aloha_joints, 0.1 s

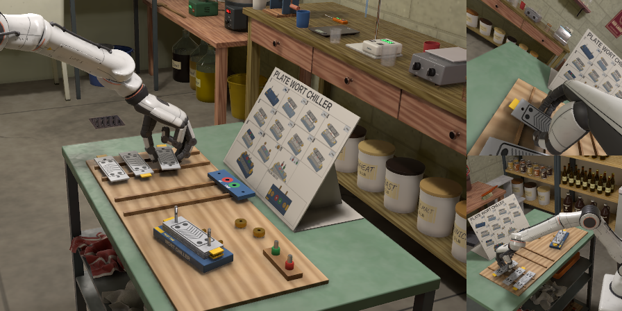R joints -6 31 88 -49 43 53, 777 16 42, -1 0 -100, 85 -52 -1, 45, tips 21 33 176, 34 100 178, 9 100 178, -14 58 81, -31 59 73. Torso joints 459. Base. Camera -363 -1322 806, 66 63 -40, 70 -72 3
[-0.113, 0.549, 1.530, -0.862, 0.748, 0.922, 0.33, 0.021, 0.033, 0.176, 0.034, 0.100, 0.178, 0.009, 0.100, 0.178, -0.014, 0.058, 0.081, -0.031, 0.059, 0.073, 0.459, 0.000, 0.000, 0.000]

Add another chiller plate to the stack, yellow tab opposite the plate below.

[-0.066, 0.468, 1.593, -0.804, 0.722, 0.823, 0.22, 0.024, 0.066, 0.167, 0.032, 0.083, 0.174, 0.009, 0.084, 0.173, -0.014, 0.060, 0.080, -0.030, 0.059, 0.073, 0.459, 0.000, 0.000, 0.000]
